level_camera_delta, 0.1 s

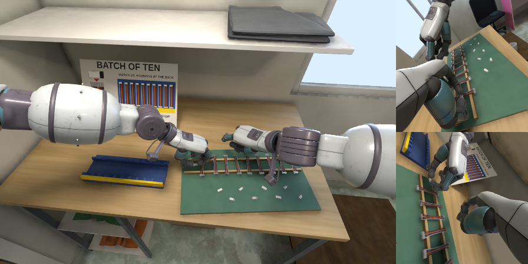R 168 533 440, 14 90 40, -74 -17 65, 0, tips 45 96 117, 41 136 150, 7 49 80. L -8 584 407, 7 100 3, -98 7 -17, 3, tips 24 -41 133, 27 -73 136, 9 -56 79. Base. Head 0 46. Camera 630, 0 72 70, 100 0 0

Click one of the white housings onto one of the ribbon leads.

R500500500t500500500i500500500m500500500 L501508451499509500497t501494497i501507496m500500499 B500500500
